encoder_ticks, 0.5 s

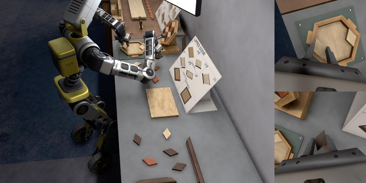R joints 62 29 -52 97 -132 96 43, 548 -134 929, 42 5 -91, 12 -99 0, 37. L joints 92 37 -100 114 -114 90 111, 454 157 895, 34 22 -91, 54 -84 0, 37. Torso joints 371. Base. Camera -359 -1220 1897, 41 60 -69, 83 -56 0
2750,2376,1453,3152,544,3142,2539,37,3096,2467,908,3343,745,3067,3313,37,371,0,0,2048

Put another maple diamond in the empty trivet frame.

2750,2376,1453,3152,544,3142,2539,31,3090,2468,904,3344,736,3059,3308,32,371,0,0,2048
